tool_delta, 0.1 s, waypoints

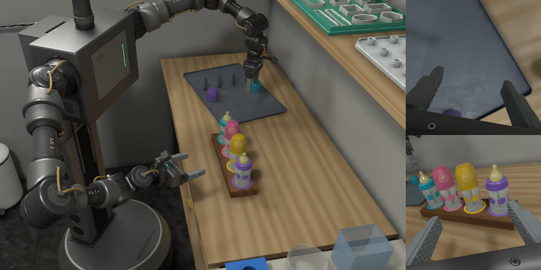R -28 889 1007, 79 20 58, 59 1 -80, 88. L 227 913 1569, 0 100 -1, -43 -1 -90, 78. Base. Camera 1855, 0 61 80, 100 -1 0

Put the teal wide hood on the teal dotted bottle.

R500500500499500499500 L486443514500500494500 B500500500
